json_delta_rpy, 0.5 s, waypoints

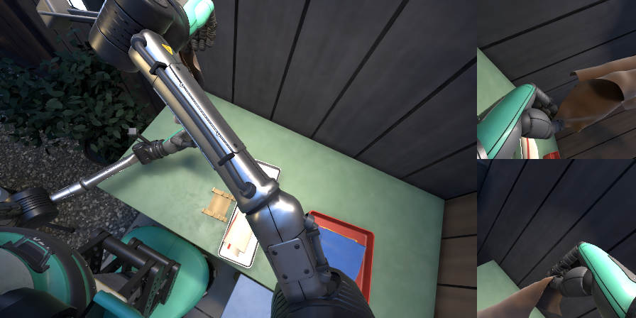R 529 -69 1284, 35 11 -93, 89 29 37, 0, tips 16 42 125, 24 50 126, 3 48 126, -12 47 122, -27 49 109. L 508 -67 950, -5 -94 35, -100 6 1, 0, tips 15 -39 125, 21 -51 126, 4 -48 126, -12 -47 122, -27 -49 109. Base. Camera 238 -305 1560, 41 15 -90, 45 -89 5

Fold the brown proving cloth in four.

{"right": {"position": {"x": 0.0, "y": 0.0, "z": 0.1}, "thumb": {"thumb_x": 1.1, "thumb_y": 23.4, "thumb_z": -9.6}, "index": {"index_x": -4.6, "index_y": -14.7, "index_z": -5.7}, "middle": {"middle_x": 1.5, "middle_y": -6.9, "middle_z": -3.3}, "little": {"little_x": 0.1, "little_y": 0.0, "little_z": 0.0}}, "left": {"thumb": {"thumb_x": 3.0, "thumb_y": -24.7, "thumb_z": -10.8}, "index": {"index_x": -1.8, "index_y": 13.1, "index_z": -5.1}, "middle": {"middle_x": 0.7, "middle_y": 7.0, "middle_z": -3.6}, "ring": {"ring_x": 0.0, "ring_y": 0.2, "ring_z": 0.0}, "little": {"little_x": -0.2, "little_y": -0.4, "little_z": -0.1}}, "base": {"forward": 0.1, "left": -0.1, "turn_left": 0.0}}
